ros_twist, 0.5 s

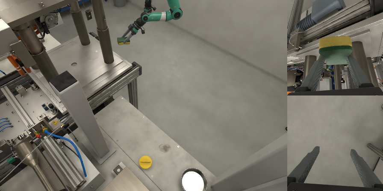R 370 -143 885, 0 0 -100, 0 100 0, 80. L 175 433 1058, 40 63 -66, -84 54 0, 51. Base. Camera -707 1277 1946, 37 -46 -81, -78 -63 0

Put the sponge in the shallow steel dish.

right_twist: {linear: {x: 0.000, y: 0.000, z: 0.000}, angular: {x: 0.00, y: 0.00, z: 0.00}}
right_gripper: {position: 0.080}
left_twist: {linear: {x: 0.000, y: 0.000, z: 0.000}, angular: {x: 0.00, y: 0.00, z: 0.00}}
left_gripper: {position: 0.050}
cmd_vel: {linear: {x: -0.176, y: -0.041}, angular: {z: 0.347}}
